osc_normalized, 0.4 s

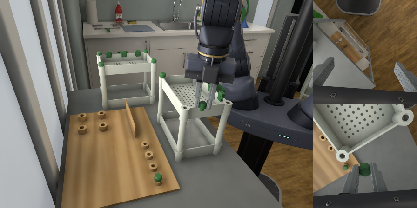R 522 -204 233, 0 0 -100, -31 95 -1, 20. L 366 91 292, 0 0 -100, 0 100 0, 110. Base. Camera 991 -99 506, -76 -39 -52, -48 88 4

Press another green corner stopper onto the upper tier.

[-0.467, 0.246, 0.175, 0.005, -0.001, 0.006, 0.99, 0.000, 0.000, 0.000, 0.000, 0.000, 0.000, -1.00, 0.000, 0.000, 0.000]
